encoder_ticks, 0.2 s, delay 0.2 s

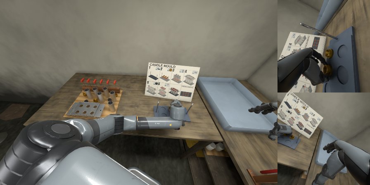R joints 2 89 6 130 73 -66 35, 514 -329 298, 0 -1 -100, 99 15 -1, 96, tips 17 -13 122, 29 106 123, 6 107 125, -18 107 121. L joints 36 13 -59 77 -14 -69 41, 632 5 40, 29 42 -86, -92 38 -12, 17, tips 16 -22 124, 25 -67 125, 6 -45 63, -14 -43 56. Torso joints 628. Base. Head 27 45. Camera 122 37 646, 63 32 -70, 46 -89 0
2067,3065,2115,3527,2884,1302,2452,96,17,-13,122,29,106,123,6,107,125,-18,107,121,2459,2200,1378,2929,1892,1265,2518,17,16,-22,124,25,-67,125,6,-45,63,-14,-43,56,628,0,0,2048,2356,2556

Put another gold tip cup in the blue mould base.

2067,3065,2115,3527,2884,1302,2452,96,17,-13,122,29,106,124,6,107,125,-18,107,121,2458,2200,1377,2928,1892,1266,2519,32,18,-12,124,26,-78,125,6,-43,71,-14,-42,61,628,0,0,2048,2356,2556
